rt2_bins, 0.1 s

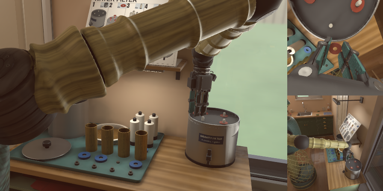R 820 -405 236, -2 1 -100, -74 -67 1, 29. Base. Camera -293 -593 631, 89 33 -30, 36 -93 3

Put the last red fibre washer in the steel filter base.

0 139 124 124 128 127 126 202 128 128 128
